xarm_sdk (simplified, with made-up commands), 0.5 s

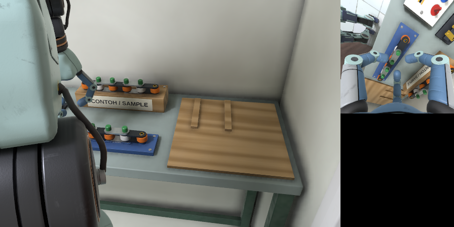R 357 175 953, 0 0 -100, 100 0 0, 40, tips 0 -29 134, 23 13 132, -25 14 133. Base. Camera -169 -153 1326, 81 13 -57, 15 -99 -1
arm.set_servo_cartesian([356.7, 175.2, 953.4, 180.0, -0.2, 90.0])
arm.set_gripper_position(239)
arm.move_thumb(0.0, -28.7, 133.9)
arm.move_index(23.1, 13.4, 132.5)
arm.move_middle(-24.8, 14.1, 132.6)
base.move(0.0, 0.0, 0.0)

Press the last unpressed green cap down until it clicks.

arm.set_servo_cartesian([333.5, 188.0, 980.2, 180.2, -0.1, 90.0])
arm.set_gripper_position(271)
arm.move_thumb(0.0, -30.1, 132.2)
arm.move_index(26.2, 15.0, 132.8)
arm.move_middle(-26.5, 15.0, 132.8)
base.move(0.0, 0.1, 0.0)
